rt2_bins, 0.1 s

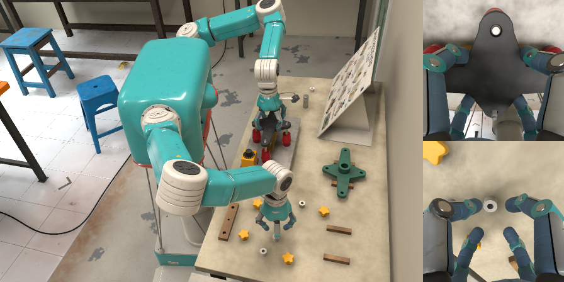R 360 -393 56, -1 -1 -100, 100 7 -1, 39, tips 0 -26 123, 27 0 123, 0 26 123, -26 0 122. L 350 -8 134, 5 -1 -100, 56 -83 3, 72, tips 0 44 123, 40 0 123, 0 -42 123, -45 0 123. Base. Camera 361 -1049 983, -17 74 -66, 99 11 -13

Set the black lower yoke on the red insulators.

0 128 128 128 128 128 128 176 128 128 128 128 128 128 128 128 128 128 128 128 128 128 123 128 130 128 140 128 128 128 128 128 128 128 128 128 128 128 128 128 128 128
